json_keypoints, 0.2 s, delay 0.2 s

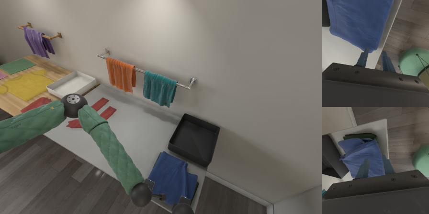R 550 -522 132, 36 2 -93, -93 -4 -36, 37. L 541 -343 133, 36 2 -93, -93 -5 -36, 37. Base. Camera 312 -444 1011, 66 26 -70, 44 -89 9
{"right": {"points": [507.7, -524.2, 244.4, 577.0, -520.3, 142.4, 523.9, -522.8, 122.1]}, "left": {"points": [497.9, -345.3, 244.8, 514.3, -344.4, 122.5, 567.5, -341.7, 143.0]}, "base": [0.0, 0.0, 0.000]}

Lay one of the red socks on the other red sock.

{"right": {"points": [523.7, -520.1, 285.3, 579.8, -516.9, 175.0, 520.0, -519.8, 161.5]}, "left": {"points": [514.4, -341.3, 285.3, 510.9, -341.4, 161.4, 571.0, -338.4, 175.1]}, "base": [0.0, -0.1, 0.000]}
